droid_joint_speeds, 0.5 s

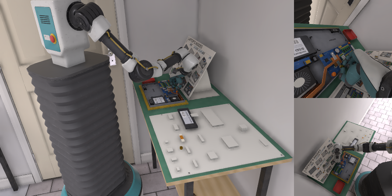R joints 19 29 76 66 -91 -81, 444 -335 20, 1 3 -100, 23 97 3, 0, tips 17 36 105, 18 59 106, 6 44 70, -10 40 62, -21 39 56. Torso joints 436. Base. Camera -641 -1068 642, 66 59 -46, 64 -77 -7

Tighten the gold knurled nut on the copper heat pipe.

[-0.64, -0.09, 0.75, -0.98, 0.97, 2.05, 1.00, 0.000, 0.000, 0.000, 0.000, 0.000, 0.000, 0.000, 0.000, -0.008, 0.000, 0.001, -0.006, -0.001, 0.001, -0.005, 0.000, 0.000, 0.000, 0.000]
